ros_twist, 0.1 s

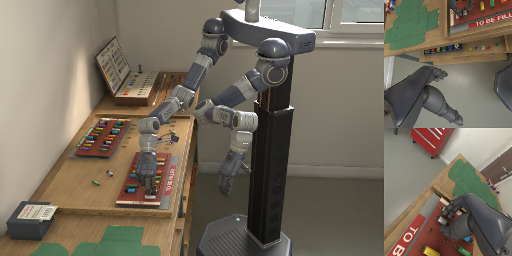R 584 178 58, 1 1 -100, 50 87 1, 23, tips 15 28 125, 25 65 126, 6 67 126, -10 41 60, -22 40 54. L 342 381 133, -42 0 -91, -91 0 42, 96, tips 15 12 123, 21 -106 124, 4 -106 125, -13 -107 122, -28 -104 102. Base. Camera 1062 1412 965, -42 -79 -44, -88 47 -1

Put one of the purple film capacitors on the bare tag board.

right_twist: {linear: {x: -0.004, y: -0.009, z: 0.079}, angular: {x: 0.00, y: 0.00, z: 0.00}}
right_gripper: {position: 0.021}
right_thumb: {thumb_x: 0.000, thumb_y: 0.000, thumb_z: 0.000}
right_index: {index_x: 0.000, index_y: 0.000, index_z: 0.000}
right_middle: {middle_x: 0.000, middle_y: 0.000, middle_z: 0.000}
right_ring: {ring_x: 0.000, ring_y: 0.000, ring_z: 0.000}
right_little: {little_x: 0.004, little_y: -0.001, little_z: 0.010}
left_twist: {linear: {x: 0.000, y: 0.000, z: 0.000}, angular: {x: 0.00, y: 0.00, z: 0.00}}
left_gripper: {position: 0.096}
left_thumb: {thumb_x: 0.000, thumb_y: 0.000, thumb_z: 0.000}
left_index: {index_x: 0.000, index_y: 0.000, index_z: 0.000}
left_middle: {middle_x: 0.000, middle_y: 0.000, middle_z: 0.000}
left_ring: {ring_x: 0.000, ring_y: 0.000, ring_z: 0.000}
left_little: {little_x: 0.000, little_y: 0.000, little_z: 0.000}
cmd_vel: {linear: {x: 0.000, y: 0.000}, angular: {z: 0.00}}
